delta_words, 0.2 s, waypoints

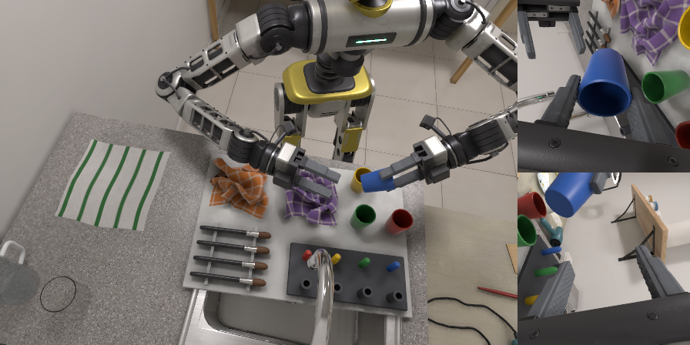R 170 642 304, 90 0 -44, 0 -100 0, 69. L 306 659 327, -85 45 -27, 48 87 -6, 51. Base. Camera 1011, 3 89 46, 100 -3 0

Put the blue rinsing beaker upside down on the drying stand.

R right 0 tipaway 0 L left 10 up 5 near 6 tipaway 1 ccw 1 tipleft 8 close 3 B500500500
